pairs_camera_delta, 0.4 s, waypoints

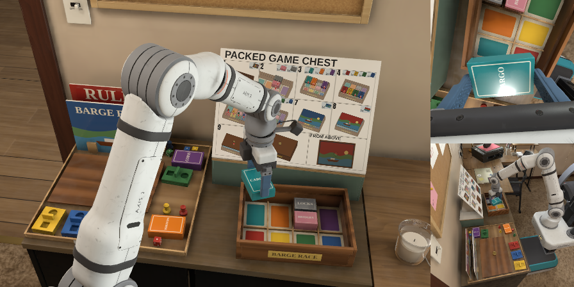R 106 88 1217, 1 79 61, 26 58 -77, 90. Base. Camera 1007, 0 -77 -64

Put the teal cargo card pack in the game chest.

position x=+9 y=+57 z=+42 rotation rx=-0.2 ry=+12.6 rz=+10.1 grip=-9 | base forward=+0 left=+0 turn_left=+0.0
